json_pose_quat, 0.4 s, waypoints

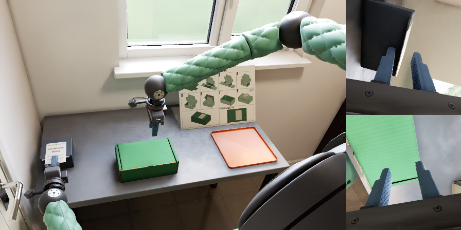R 795 20 177, 6 -2 -100, 96 -26 7, 38. L 881 394 79, 96 -23 -15, 14 -4 99, 26. Base. Camera 61 447 926, 64 -45 -62, -51 -85 9
{"right": {"position": [0.795, 0.020, 0.177], "rotation": [0.027, 0.793, 0.608, 0.020], "gripper": 0.038}, "left": {"position": [0.881, 0.394, 0.079], "rotation": [0.511, 0.597, 0.467, 0.404], "gripper": 0.026}, "base": [0.000, 0.000, 0.000]}

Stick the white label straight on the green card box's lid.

{"right": {"position": [0.795, 0.021, 0.177]}, "left": {"gripper": 0.003}}
